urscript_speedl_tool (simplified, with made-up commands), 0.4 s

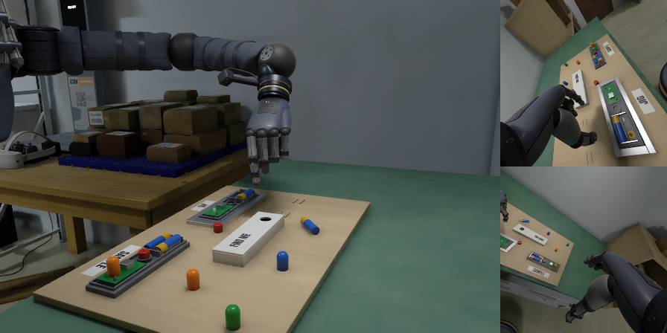R -316 -12 524, 0 100 0, 83 0 -56, 96, tips 15 -12 123, 21 106 124, 4 106 125, -13 107 122, -28 104 102. L 15 201 755, 0 100 0, 23 0 97, 41, tips 15 -9 124, 15 -85 125, 7 -43 74, -10 -40 66, -22 -39 59. Camera 286, -1 24 97, 100 3 0

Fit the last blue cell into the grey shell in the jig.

right: speedl(in_tool([0.000, 0.000, 0.000, 0.00, 0.00, 0.00]), a=5)
right: rq_move(0)
right: set_thumb([0.000, 0.000, 0.000])
right: set_index([0.000, 0.000, 0.000])
right: set_middle([0.000, 0.000, 0.000])
right: set_ring([0.000, 0.000, 0.000])
right: set_little([0.000, 0.000, 0.000])
left: speedl(in_tool([-0.170, -0.150, 0.001, 0.00, 0.00, -0.93]), a=5)
left: rq_move(146)
left: set_thumb([0.000, 0.000, 0.000])
left: set_index([0.000, 0.000, 0.000])
left: set_middle([0.000, 0.000, 0.000])
left: set_ring([0.000, 0.000, 0.000])
left: set_little([0.000, 0.000, 0.000])
